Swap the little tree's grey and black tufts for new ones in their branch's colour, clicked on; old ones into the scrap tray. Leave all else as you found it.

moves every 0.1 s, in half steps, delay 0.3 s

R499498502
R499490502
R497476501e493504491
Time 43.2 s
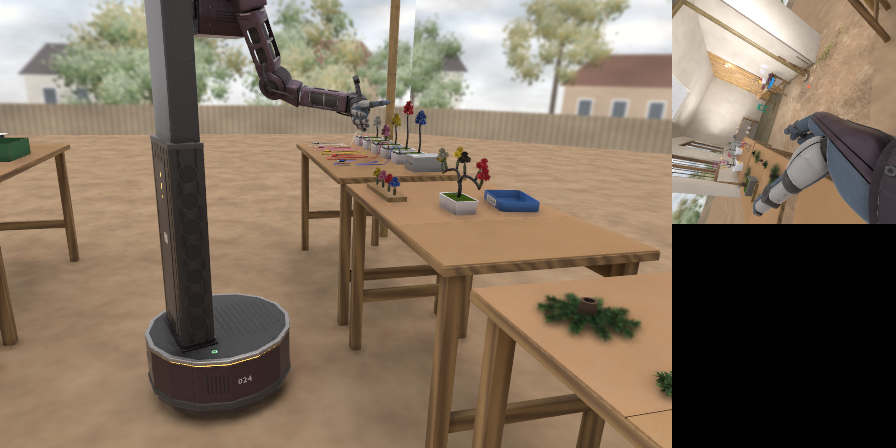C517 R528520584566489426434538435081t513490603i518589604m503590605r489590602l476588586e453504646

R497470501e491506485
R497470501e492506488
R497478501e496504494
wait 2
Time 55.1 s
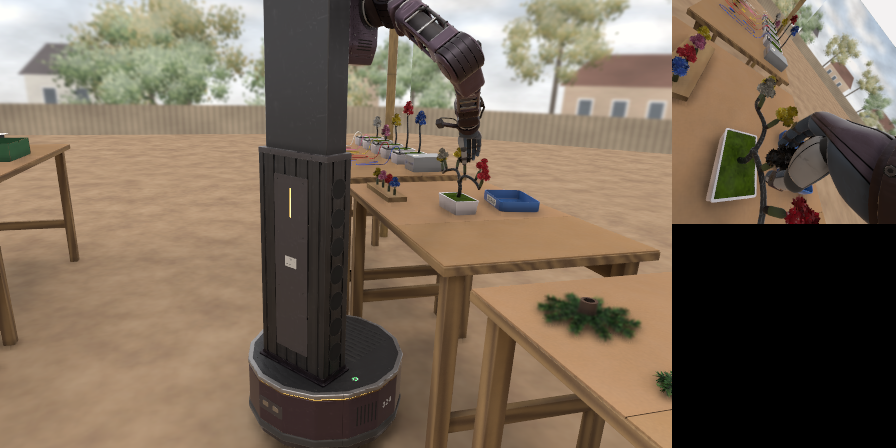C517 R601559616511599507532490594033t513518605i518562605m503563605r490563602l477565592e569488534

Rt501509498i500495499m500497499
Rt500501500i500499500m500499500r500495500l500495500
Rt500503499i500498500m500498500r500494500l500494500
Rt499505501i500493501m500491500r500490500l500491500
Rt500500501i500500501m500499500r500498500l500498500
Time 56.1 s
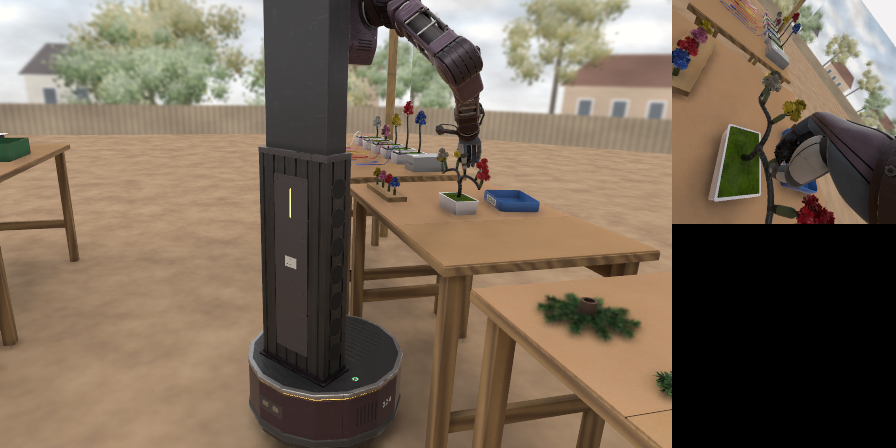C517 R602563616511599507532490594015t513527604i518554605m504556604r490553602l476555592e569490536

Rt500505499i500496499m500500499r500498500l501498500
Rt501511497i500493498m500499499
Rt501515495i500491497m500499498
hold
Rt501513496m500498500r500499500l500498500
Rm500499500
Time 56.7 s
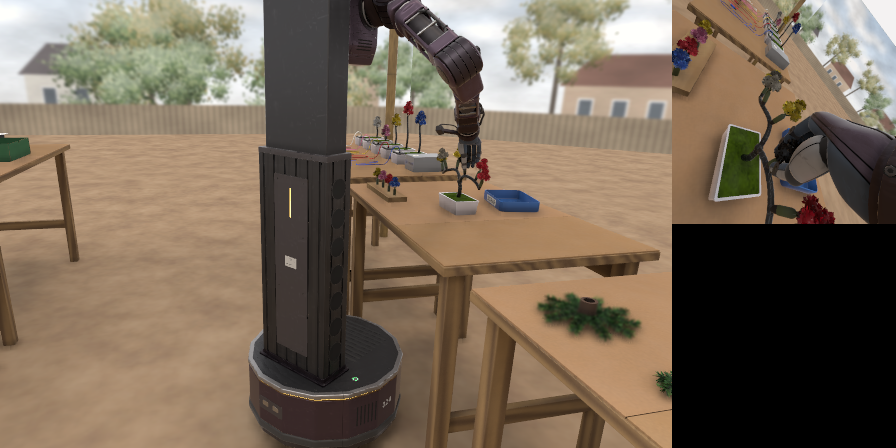C517 R602563616511599507532490594009t513529604i518549605m504550604r490547603l477549592e569490536

R499498502501500498500
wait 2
R495450502
R491414501
R491444501t501511496i499494499m500499500r500499500
R497504501t501508497m500496499l500499500
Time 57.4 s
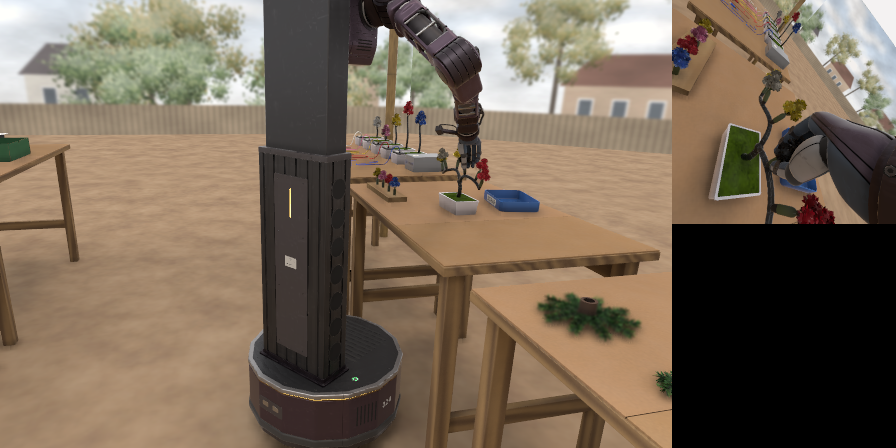C517 R602563616512599507532490594007t513529604i518549604m504548604r490546603l477547592e568491536

R503522503i499494498r500498500
R501512503t501508497i499494498m500495498
Rl500499500
Rt501509497m501495498
R499500502
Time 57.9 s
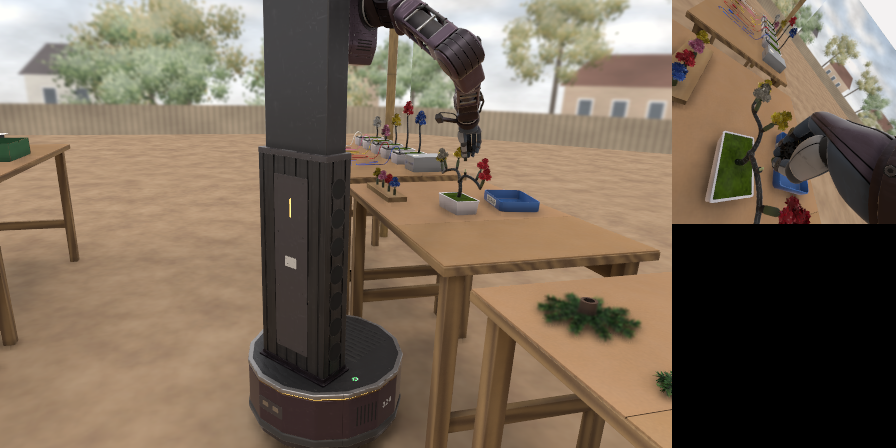C517 R601555616512599507532489594001t513534603i518546605m503549604r490545603l477546592e569486533

R505496504
R513488510500502500500
R532494522502508501500
R557512536503512499500
R576530546505516498500
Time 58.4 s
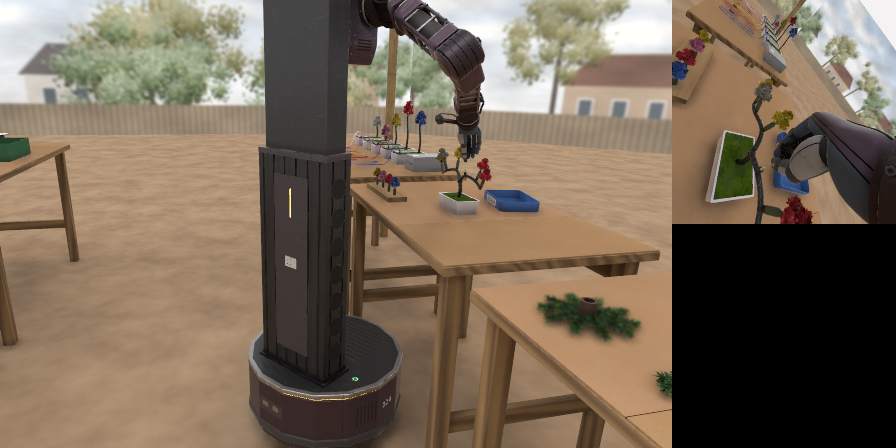C517 R601555616512599507532489594001t513533603i517546605m504548604r490544603l477545592e569486534

R588536553505516498500
R590538554505518498500
R590536554505518498500
R588540555507520499500t500509497m500494497r500499500
R585544556507520499500
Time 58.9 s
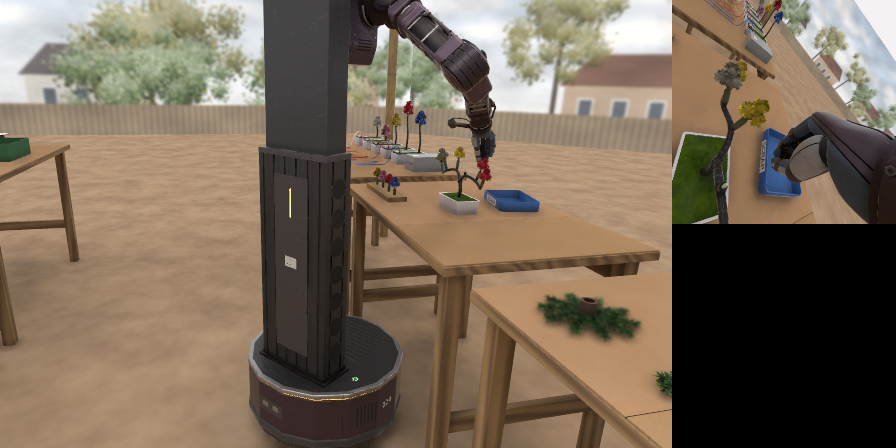C517 R616559624513599509541486590001t513533603i517546605m504548604r490544603l477545592e576494543

R575552561508524497500
R560562564508530497500
R545568564510532497500
R537570558508530497500
R523568544506522496500
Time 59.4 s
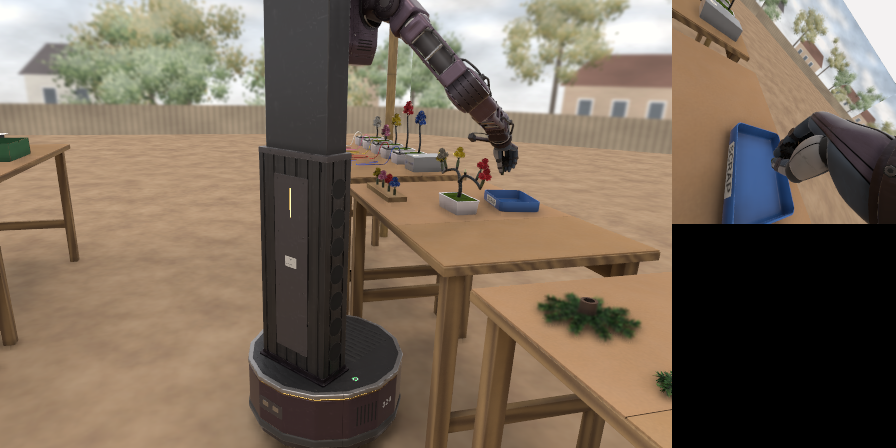C517 R640570638516598512556481580001t513533603i517546605m503548604r490543603l477545592e582508564

R510566528503514497500
R502556512503506499500
R498546504
R499528497t500505498i500497499m500497498
Rt499500500i500499500m500499500
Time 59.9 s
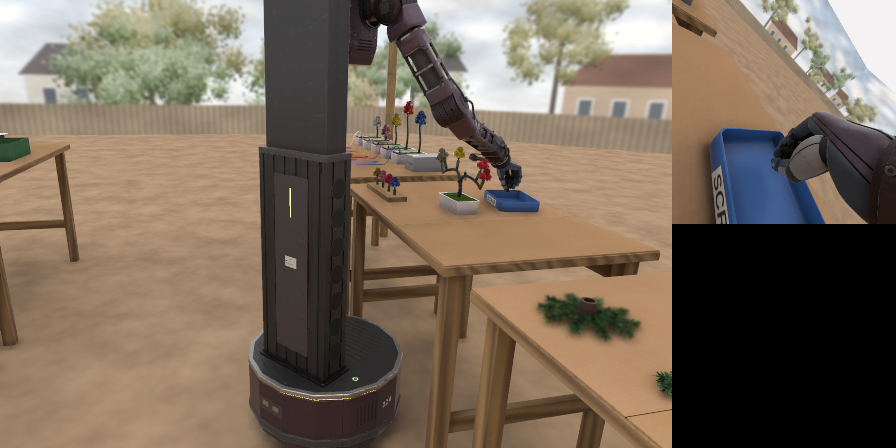C517 R649587650521597514572475565001t513533603i517546605m503548604r490543603l477545592e579518591

R498502499t500498500i500502500m500502500r500502500l500502500
Rt500496500i500504500m500504500r500505500l500505500
Rt500489500i500513500m500511500r500517501l500515500
Rt500482500i500519500m500517500r500521500l499517501
Rt500485501i500515501m500513501r500515499l500512500
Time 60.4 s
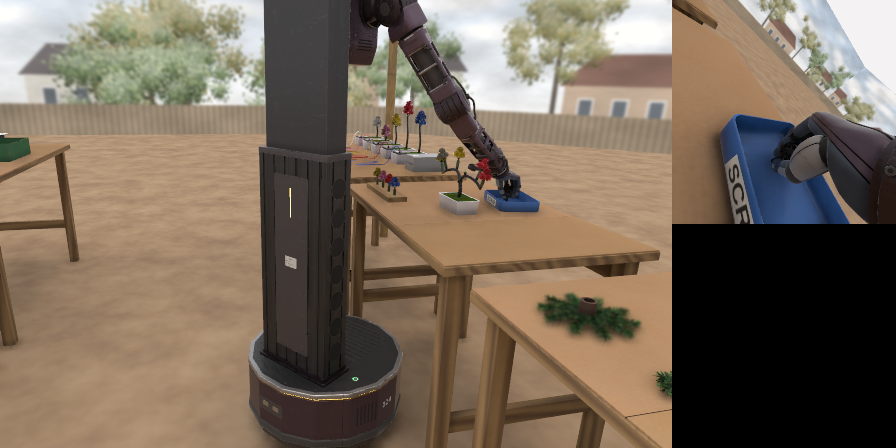C517 R649594651521597515572474564003t513532604i518546605m503549604r490543602l477546592e582517597

Rr500509499l500509499
Ri500502500
Rr500502500
hold
hold
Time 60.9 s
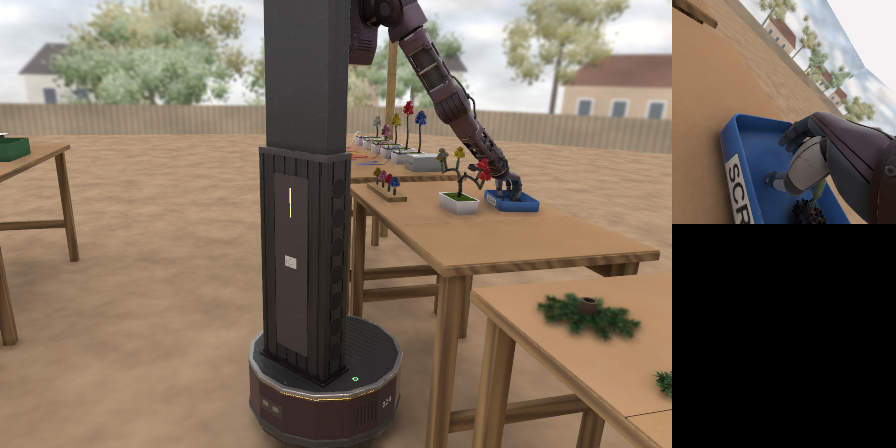C517 R649594651521597515572475564039t513514604i518566606m503566605r490564602l477564592e582516597

hold
hold
hold
hold
R496498498
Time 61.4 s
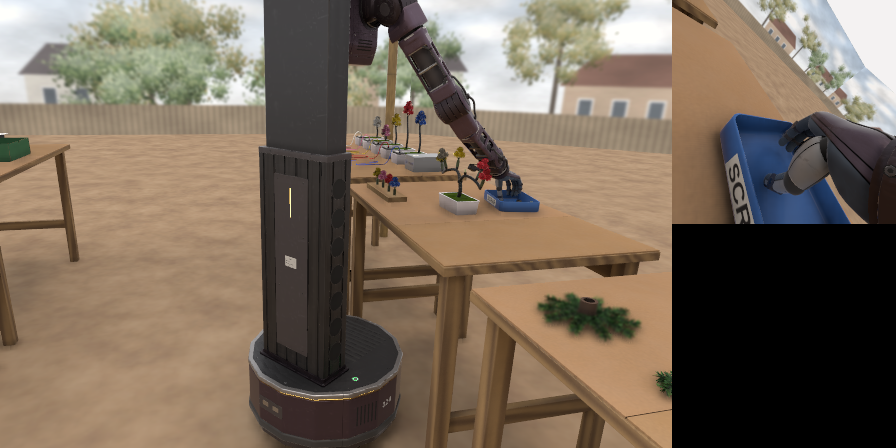C517 R649594651521597515572475564040t513513605i518566605m503566605r489566602l477567592e582517597

hold
R496498498
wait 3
R496478500t500499500i500501500l500501500
R494456500t500498500i500502500m501502500r500502500l500502500
R489428500498498499500l500502500
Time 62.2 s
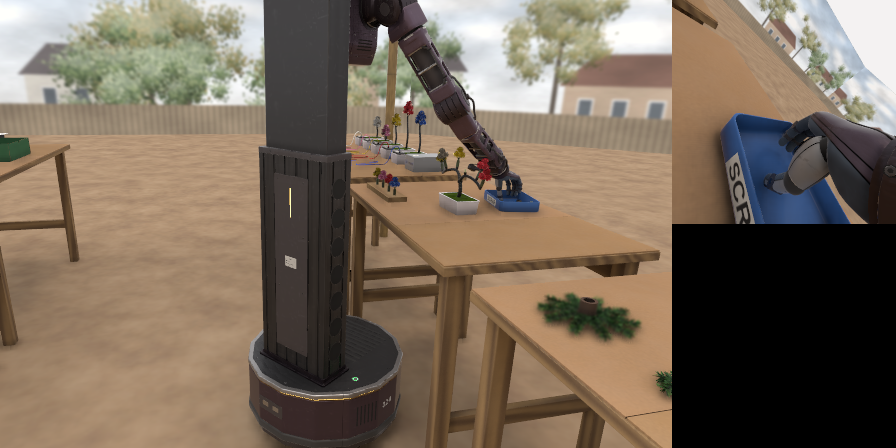C517 R649594650521597515572474564040t513513605i518566605m503566605r489566602l477567592e582517596

R479412498496496498500
R458404496493492497500
R439406497489488495500
R426412500486484497500
R422416501486482497500
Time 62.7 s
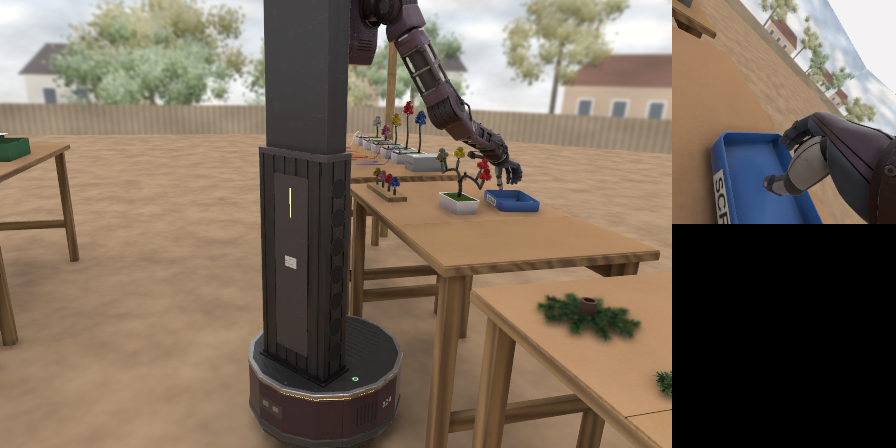C517 R647581650521597513571475566044t513511605i518567605m504568605r489568602l477569592e576520587

R419416502486482497500
R418420501484482496500
R409434502482480497500
R400450500482478497500
R392474501480476496500
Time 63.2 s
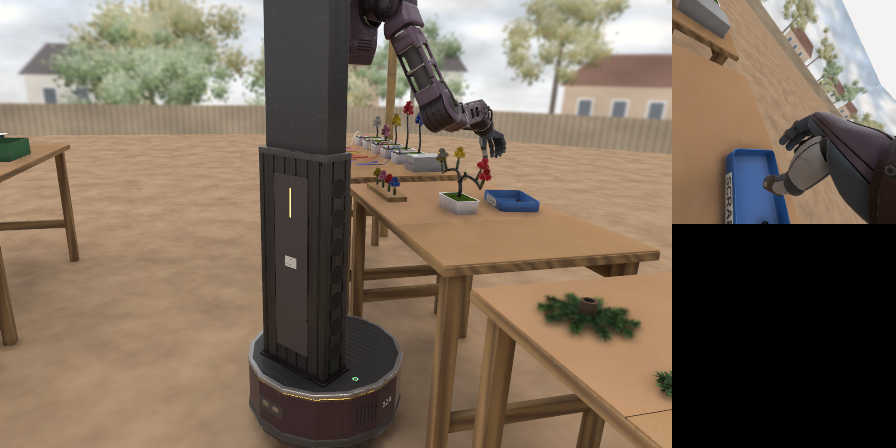C517 R630558649523597505562481576044t513511605i518567605m504568605r489568602l477569592e569520573

R385492501480474496500
R392504501479474498500
R403506499482478497500
R426508500486484498500
R450506501490488498500
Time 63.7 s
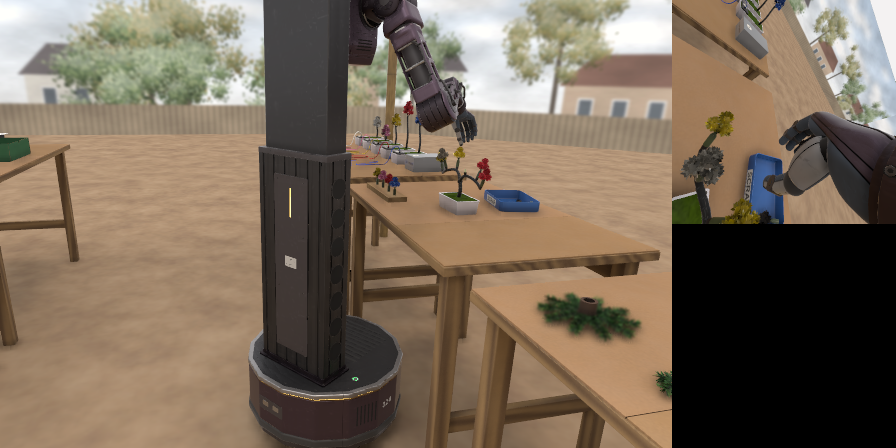C517 R605547649527596494545493589044t513511605i518567605m504568605r489568602l477569592e565520568

R475502503
hold
hold
R499500502
hold
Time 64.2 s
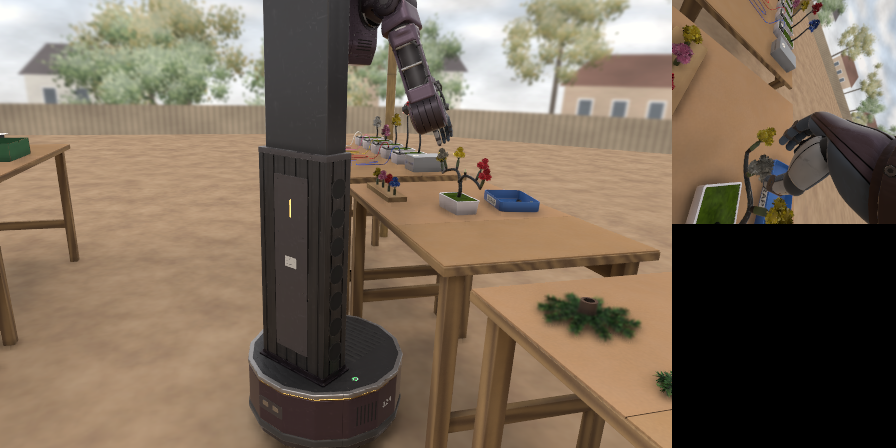C517 R588549649531594487533502594044t513511605i518567605m504568605r489568602l477569592e560521568

hold
hold
R499502502
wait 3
R503516499500498500500m500499500r500499500
R508532497499496502500t500502500m499500500r500498500l500498500
R513544495t500506500i500497500m500499500
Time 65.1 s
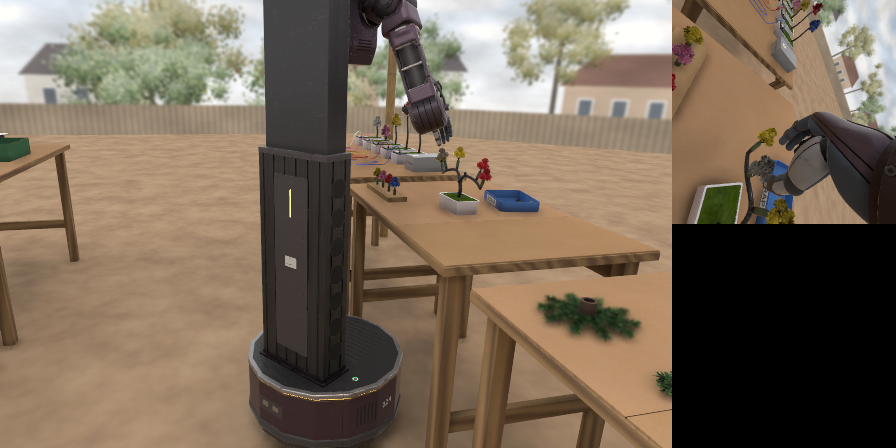C517 R588549649530594487533502594044t513511605i518567605m504568605r489568602l477569592e560521568

R516548493t500504500i500496500m500496500r500496500l500496500
R513546495t500504500i500498500m500498500
R511538494t500504500i500496500m500496500r500496500l500495500
R509530495i500495500m500495500r500496500
R506524496
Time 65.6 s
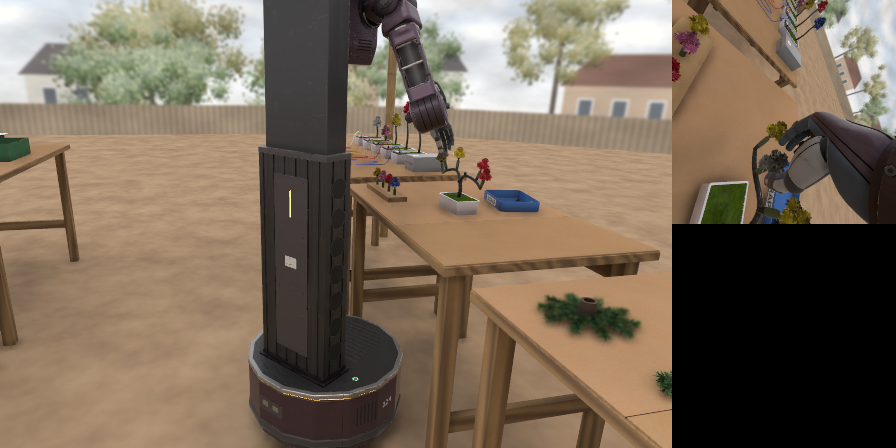C517 R591557648530595488531503595038t513515605i518565605m504566605r489566602l477567592e560520565

Rt500505499i500498500m500499500
R499504502t500500499m499500500
Rt500499500m500499500
Rt500510500i500488500m500488500r500488500l500488500
Rt500510501
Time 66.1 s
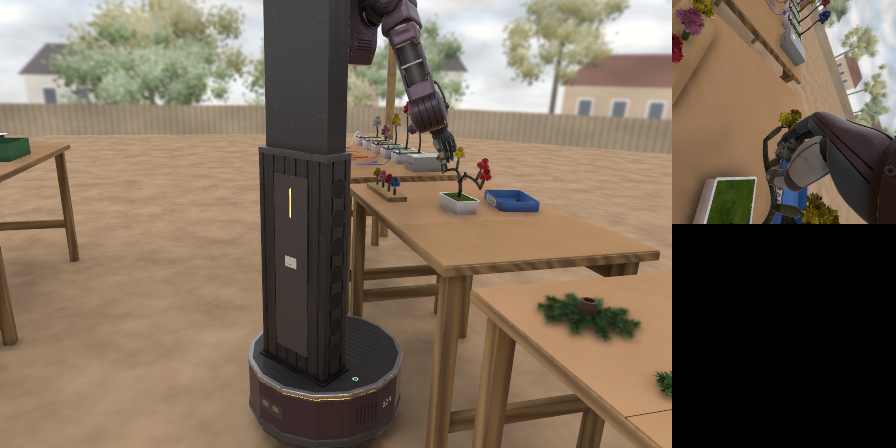C517 R593564646530595487532503595028t513520604i518560605m504561605r490561602l477562592e559520564

Rt500504500i500496500m500497500r500494500l501494500
Rt500504499i500498499m500499499r500496500l501496500
Rt501509497i500496498m500499499
Rt501513496i499493498m500496499r500496500l500496500
Rt500507498i500497499m500498500
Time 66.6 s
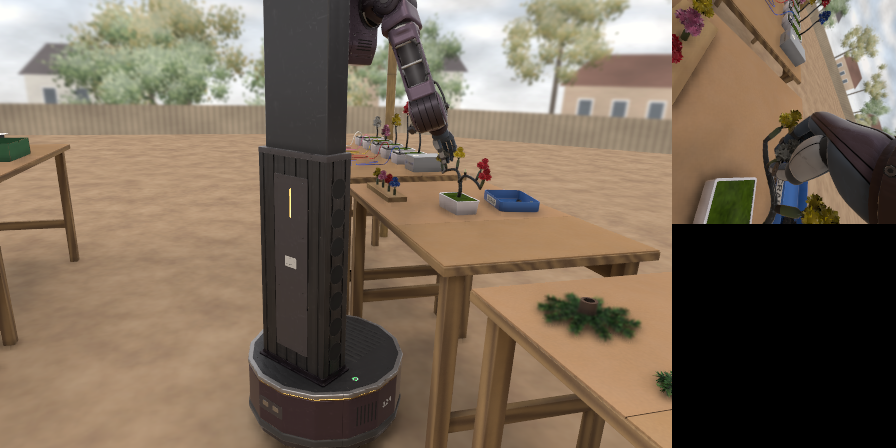C517 R593564646530595488532503595012t513527605i518551606m503551605r489550602l476552592e559520564

Rt500504499
hold
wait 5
R487452512
R475418518
R482446512t501506499i499497500m500499500r500502500l500501500
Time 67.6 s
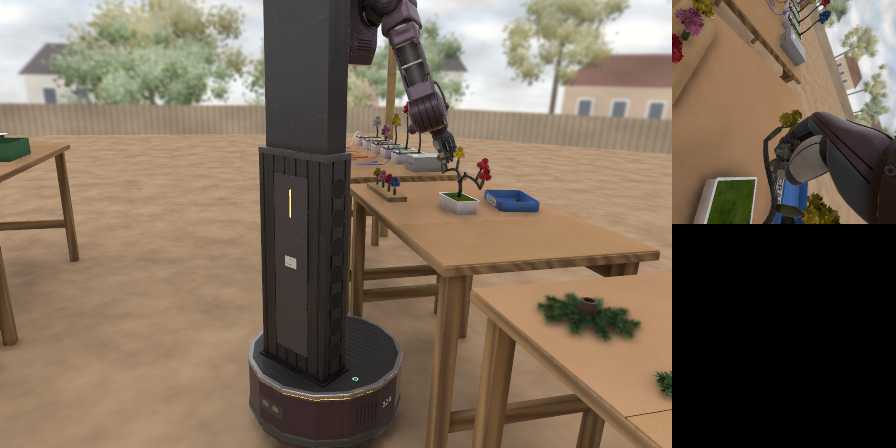C517 R593564646530595487532503595008t513529604i518550604m503550605r489546602l477548592e559520564

R498504499t501505499i499497500r500499500l500499500
R506522496t501506498i500496499m500498499
Rt500505498
R500502500t500506498i500495499m500496499r500497500l500498500
hold
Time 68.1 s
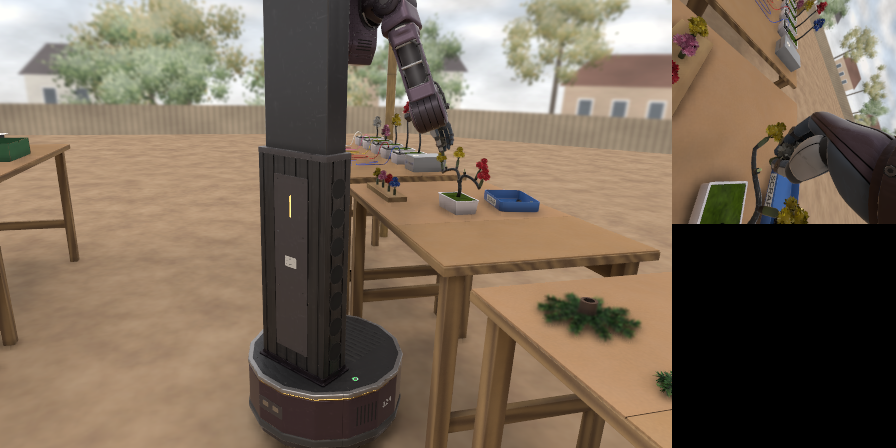C517 R590555648530595488532503595004t513532604i517548605m503550605r489547602l477548592e560520566

hold
R504492506t500506498l500499500
R516484509503502499500t500507498
R544492514504506500500
R573508517506508502500
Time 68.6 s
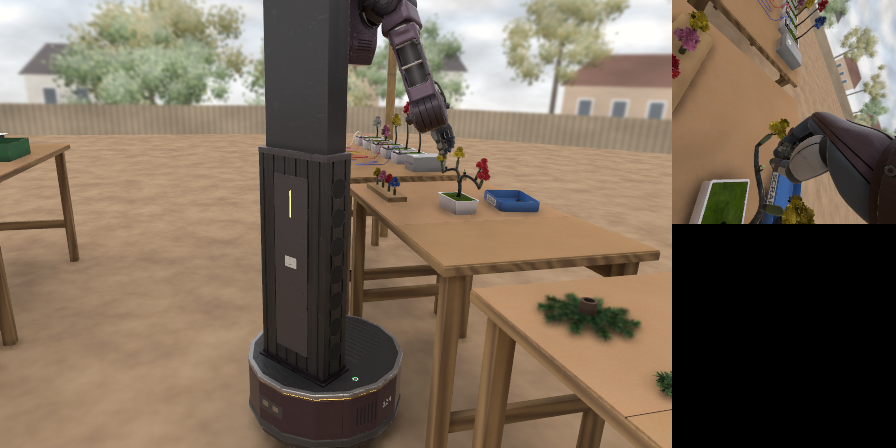C517 R591557648530595488532503595002t513533603i518546605m503549605r489543603l477546592e560520565

R592516518506508502500
R599520517508510501500i499496498m501496498l500499500
R601524513513514501500t500509497i499495498m501495498
R600526508514518502500t500510496
R599528506516522502500t500511496i500495498
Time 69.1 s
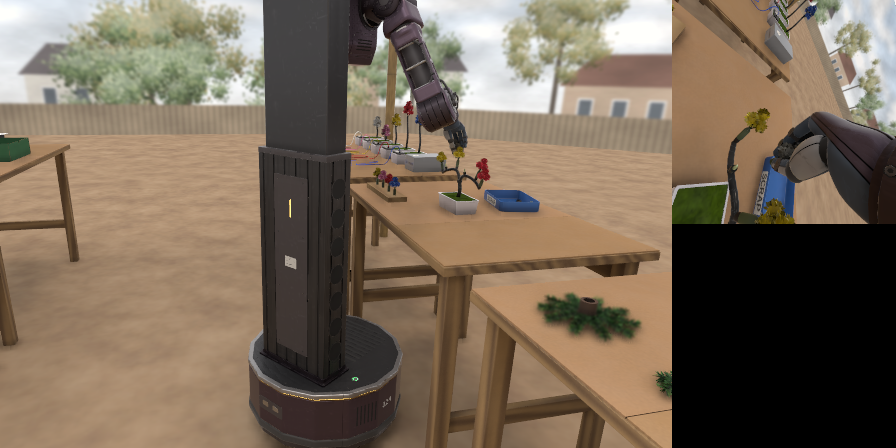C517 R604557650528595489536500593002t513533603i518546605m503549605r489543603l477545592e567519569

R598532503518524503500
R593540499520526504500i500494498m500494498
R588548497522526505500
R575558492523526503500
R561566488523528503500
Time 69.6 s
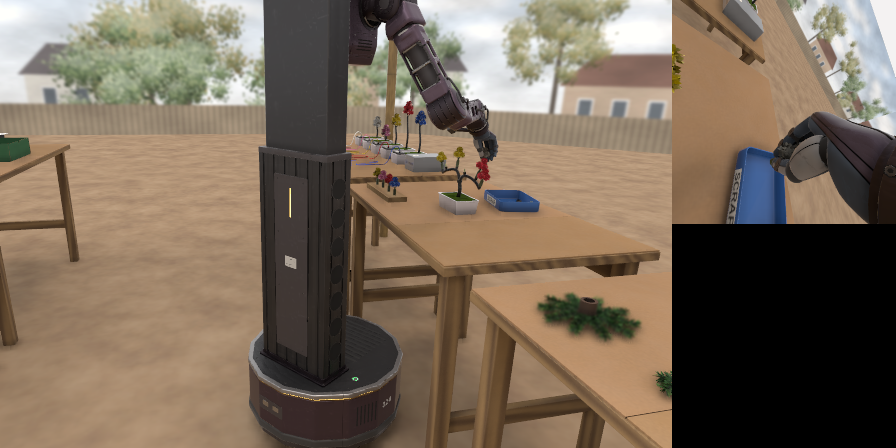C517 R630564652525597497551489585001t513534603i518545604m503549605r489543603l477544592e574518576

R546570488520526504500
R534568490516520502500
R517564494510512502500
R508558497504506500500
R501546498
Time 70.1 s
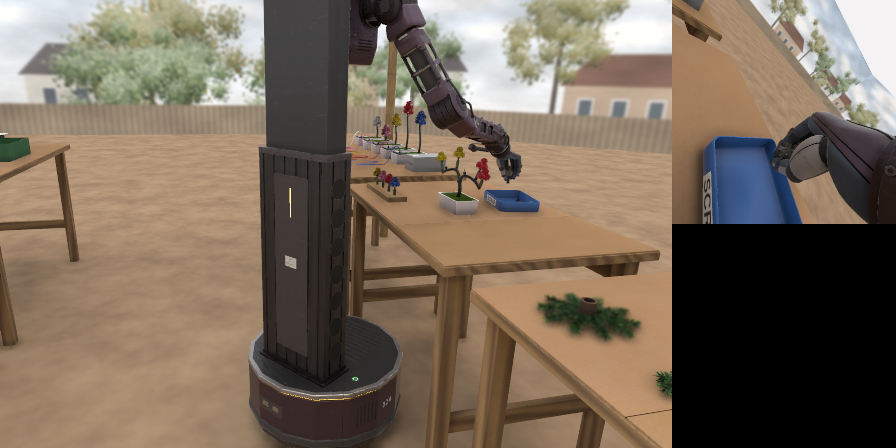C517 R649579650522597511570477568000t513534603i518544604m503549605r489543603l477544592e577519587

R498534499t500506498i499498499m501496498
R498518499t500502500i500499500m500498500
Rt500499500i500501500m500501500r500501500l500501500
Rt500497500i500503500m500503500r500504500l500504500
Rt500496500i500505500m500505500r500506500l500505500
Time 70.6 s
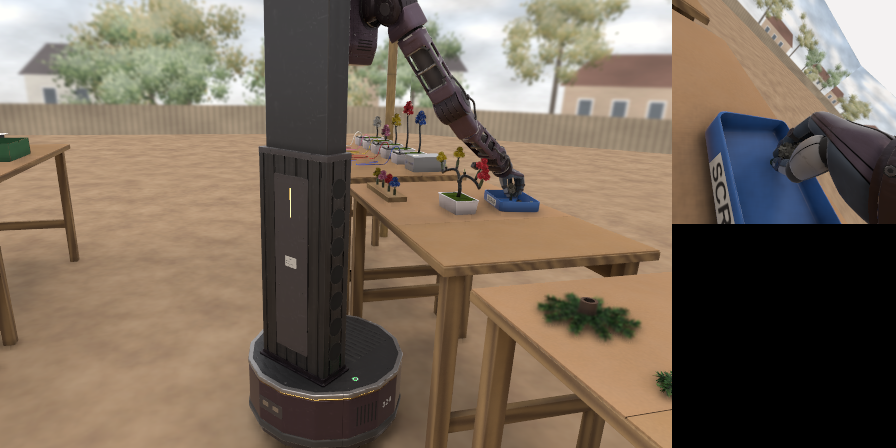C517 R652593649522596514573474563000t513534603i518544604m503549605r489543603l477544592e582516596

Rt500482500i501521500m500513499r500519500l500519500
Rt500483501i500518501m500514500r500516500l500518500
Rm501510500l500513500
Rr500507499l501508499
Rt500498500
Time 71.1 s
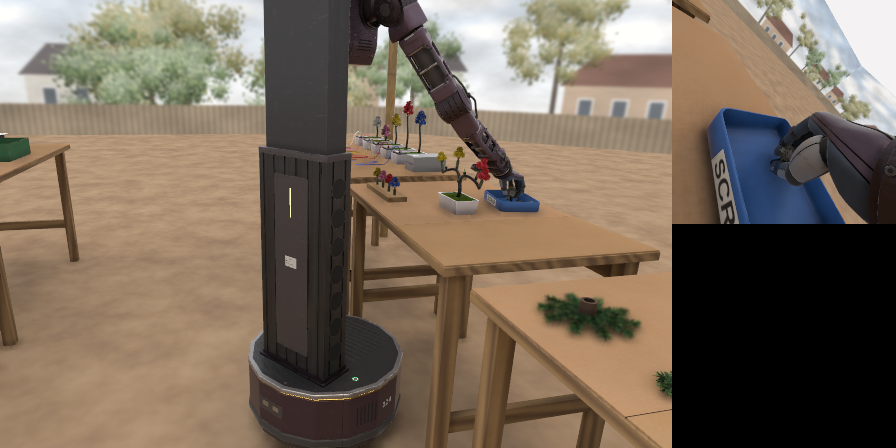C517 R652594649522596514573474563015t512527604i518552605m502556605r489551603l476552592e583516597

Ri500501500r500503500
hold
hold
hold
hold
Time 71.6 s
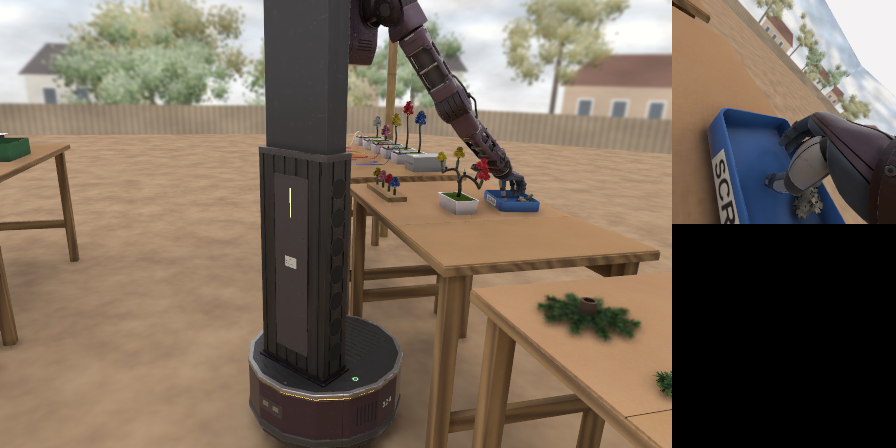C517 R652594649522596514573474563039t512514604i518565605m503566605r489566602l477568591e583516597

hold
R496498498
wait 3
R497478501t500499500i500501500m500501500r500501500
R495454502t500498500i500502500m500502500r500502500l500501500
R483430506502500501500
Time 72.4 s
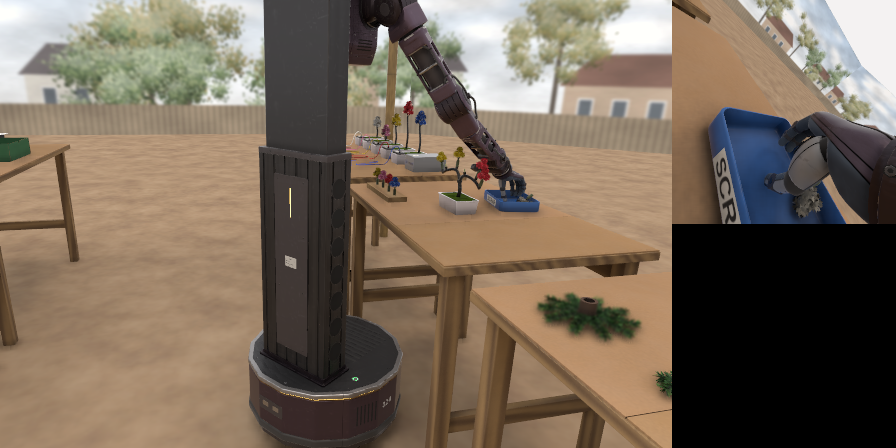C517 R652594648522596514573474563039t512514604i518565605m503566605r489566602l477568591e583516597

R468418515501500503500i499500500m500501500r501500500
R446424532503500503500i500499500m500499500r500499500
R427440548505500504500t501501500i500499500m500499500r500498500l500499500
R413452560504500506500t501506500i500498500m500498500
R410456563504500506500t500501500i500500501m500499500l500498500
